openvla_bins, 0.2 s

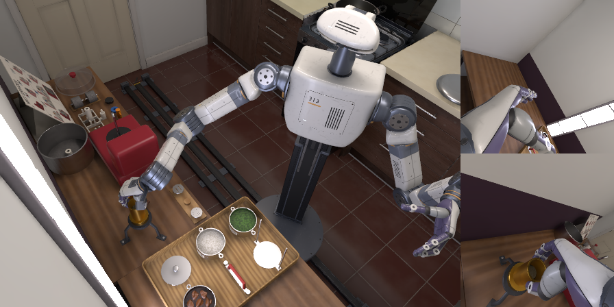R -337 181 1226, -4 64 77, -97 -22 13, 42, tips 15 16 125, 24 73 126, 6 73 125, -10 43 56, -22 42 51. L 479 196 907, -99 13 1, -11 -89 45, 96, tips 15 12 123, 21 -106 124, 4 -106 125, -13 -107 122, -28 -104 102. Base. Camera 1270, 4 -63 -77

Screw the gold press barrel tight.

129 129 128 125 162 169 71 128 128 128 128 128 128 128 128 128 128 128 128 128 128 128 128 128 128 128 128 128 255 128 128 128 128 128 128 128 128 128 128 128 128 128 128 128 128 128 128
